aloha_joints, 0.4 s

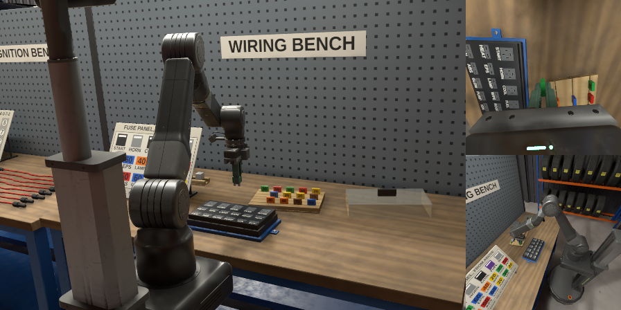R joints -16 46 77 0 56 99, 610 87 113, 1 0 -100, 99 11 1, 8. Torso joints 541. Base. Camera -799 -688 659, 84 47 -27, 47 -88 -6
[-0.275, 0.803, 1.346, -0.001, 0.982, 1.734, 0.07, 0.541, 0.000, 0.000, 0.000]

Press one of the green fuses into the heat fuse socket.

[-0.412, 0.670, 1.600, -0.006, 0.867, 1.949, 0.00, 0.541, 0.000, 0.000, 0.000]
